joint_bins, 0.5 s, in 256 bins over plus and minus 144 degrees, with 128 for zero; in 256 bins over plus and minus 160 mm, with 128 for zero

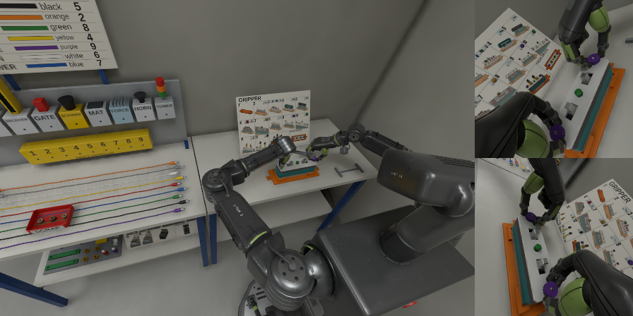R joints 71 56 -68 100 83 -62 -6, 520 -217 95, 0 -2 -100, 69 72 -1, 18, tips 15 30 124, 24 63 125, 6 63 125, -10 41 57, -22 42 51. L joints 82 19 -83 93 58 -67 45, 523 -45 95, -1 0 -100, -84 55 1, 18, tips 16 -28 124, 23 -61 125, 6 -61 125, -10 -41 57, -21 -40 52. Torso joints 352. Base. Camera -38 390 815, 65 -24 -72, -28 -96 7

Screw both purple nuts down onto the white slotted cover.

128 128 128 130 124 128 135 9 128 128 128 128 128 128 128 128 128 128 129 127 128 128 128 128 129 128 127 131 131 122 8 127 130 128 128 128 128 128 127 128 127 127 127 128 127 127 128 128 128 128
